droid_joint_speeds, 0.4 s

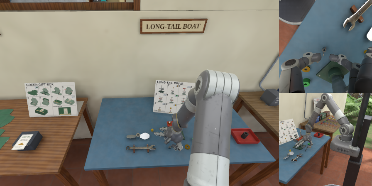R joints 18 44 7 117 -9 20 -53, 528 -82 51, 5 5 -100, 78 63 7, 22, tips 0 -24 158, 30 125 157, 0 21 160, -30 125 157. Torso joints 806. Base. Camera 26 154 927, 78 -2 -63, -3 -100 0

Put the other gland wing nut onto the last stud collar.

[0.03, 0.10, 0.02, -0.04, -0.06, -0.06, -0.08, 0.86, 0.000, 0.000, 0.000, 0.000, 0.000, 0.000, 0.000, 0.000, 0.000, 0.000, 0.000, 0.000, 0.000, 0.000, 0.000, 0.000]
